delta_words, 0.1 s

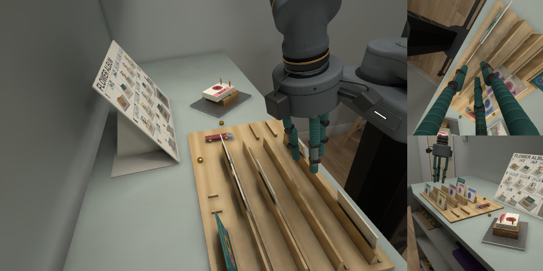R 182 340 379, 20 98 7, -5 9 -100, 38. Camera 461, -5 58 82, 100 9 0

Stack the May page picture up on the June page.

R right 20 up 1 near 58 tipaway 1 cw 10 tipright 1 close 4
